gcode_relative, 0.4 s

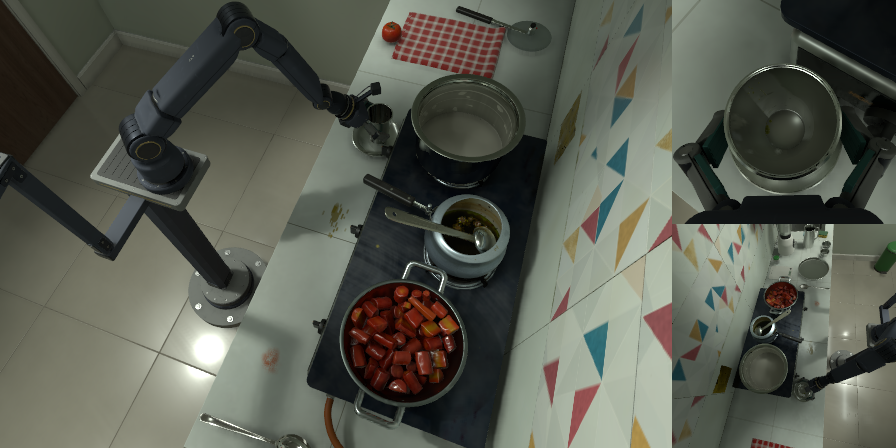R 543 389 64, 58 40 -71, 57 -82 0, 96. Camera 767 -422 1093, -20 41 -89, 94 35 -6

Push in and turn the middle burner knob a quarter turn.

G91 G1 X-3.5 Y-2.2 Z7.1
